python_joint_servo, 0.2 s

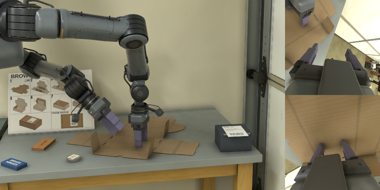R joints 84 26 -127 78 -50 2 25, 514 -220 835, 0 0 -100, 87 49 0, 60. L joints 48 -4 -92 91 -27 -56 119, 344 -280 948, 40 -57 -72, -37 -82 44, 94. Torso joints 512. Base. Camera -609 -1456 1471, 65 71 -26, 73 -68 -3
right.servo_j([1.458, 0.451, -2.211, 1.353, -0.877, 0.035, 0.434])
right.gripper.move(0.060)
left.servo_j([0.844, -0.068, -1.600, 1.595, -0.474, -0.973, 2.081])
left.gripper.move(0.094)
torso.move(0.512)
base.move(0.000, 0.000, 0.000)

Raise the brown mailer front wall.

right.servo_j([1.438, 0.449, -2.214, 1.353, -0.861, 0.023, 0.440])
left.servo_j([1.000, -0.116, -1.664, 1.548, -0.733, -0.731, 2.117])
torso.move(0.511)
